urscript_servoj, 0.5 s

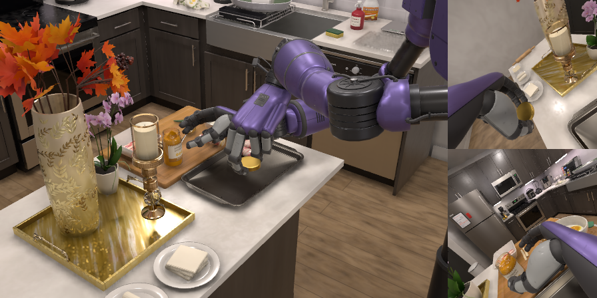R joints 1 30 -16 97 139 54 -25, 821 -604 132, 92 7 -38, 7 -100 0, 104, tips 26 17 218, 42 147 219, 11 147 219, -17 70 116, -37 69 104. L joints 81 -15 -97 75 54 -108 128, 666 -190 262, 0 0 -100, -77 -64 0, 59, tips 26 -39 217, 42 -124 219, 10 -124 219, -18 -75 98, -39 -73 89. Torso joints 779. Camera 925 1186 1149, -11 -85 -52, -99 14 -1
servoj([0.0193, 0.5183, -0.2746, 1.6912, 2.4336, 0.9353, -0.4426]) # right
rq_move(97) # right
set_thumb([0.026, 0.017, 0.218]) # right
set_index([0.042, 0.147, 0.219]) # right
set_middle([0.011, 0.147, 0.219]) # right
set_ring([-0.017, 0.070, 0.116]) # right
set_little([-0.037, 0.069, 0.104]) # right
servoj([1.4156, -0.2614, -1.6930, 1.3155, 0.9347, -1.8816, 2.2418]) # left
rq_move(166) # left
set_thumb([0.026, -0.039, 0.217]) # left
set_index([0.042, -0.124, 0.219]) # left
set_middle([0.010, -0.124, 0.219]) # left
set_ring([-0.018, -0.075, 0.098]) # left
set_little([-0.039, -0.073, 0.089]) # left
set_torso([0.779])

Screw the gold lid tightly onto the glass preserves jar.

servoj([0.1435, 0.4416, -0.3074, 1.5023, 2.3715, 0.8792, -0.4027]) # right
set_ring([-0.017, 0.070, 0.115]) # right
servoj([1.4155, -0.2624, -1.6928, 1.3116, 0.9357, -1.8809, 2.2388]) # left
rq_move(188) # left
set_thumb([0.028, -0.062, 0.213]) # left
set_index([0.040, -0.113, 0.217]) # left
set_middle([0.010, -0.113, 0.216]) # left
set_little([-0.038, -0.073, 0.089]) # left
